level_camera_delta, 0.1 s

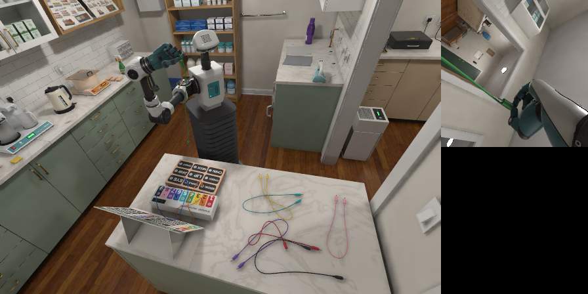R -179 284 829, 75 -22 -62, 59 -20 78, 0, tips 17 39 106, 20 53 108, 6 45 63, -11 43 56, -22 42 52. Base. Camera 1898, -6 68 73, 100 9 0

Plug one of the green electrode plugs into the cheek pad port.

R498500502500500500500t502513493i502488492m500500500r500500500l500500500
